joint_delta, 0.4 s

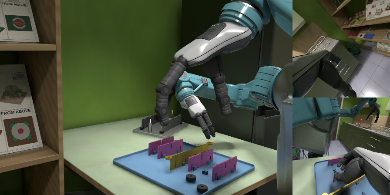R joints -47 50 76 120 129 -109 -47, 191 -411 104, -41 27 -87, 47 88 6, 18, tips 16 30 124, 21 63 125, 4 63 125. L joints 115 8 -59 94 61 -115 72, 542 6 294, 0 0 -100, -100 0 0, 96, tips 15 12 123, 21 -106 124, 4 -106 125. Torso joints 147. Base. Camera 809 391 400, -42 -89 -18, -91 42 3

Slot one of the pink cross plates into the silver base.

R526752323592546586503501t500500500i500501500 L500501500501500500500500 B500500500
